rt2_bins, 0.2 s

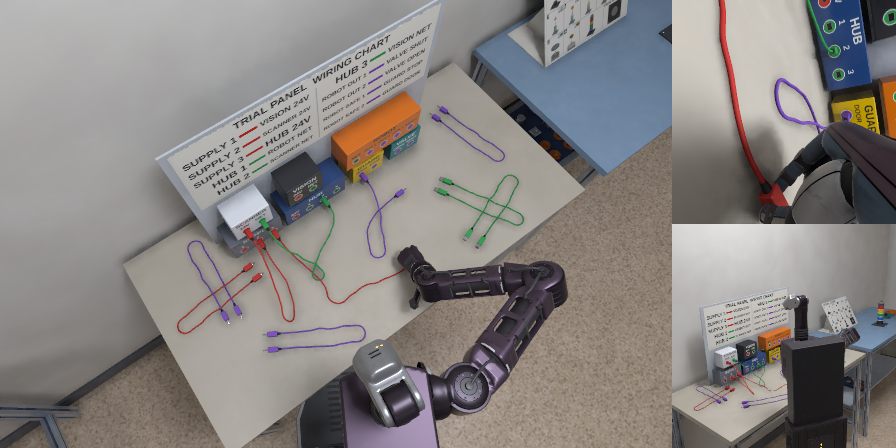R 448 -164 13, 34 -37 -87, 75 66 1, 4, tips 13 26 104, 14 49 105, 5 37 55, -8 35 49, -18 34 45. Base. Camera 41 86 1322, 38 -3 -92, -9 -100 -1

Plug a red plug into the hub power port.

0 130 130 128 115 117 150 255 128 128 128 128 128 128 128 128 128 128 128 128 128 128 128 128 128 128
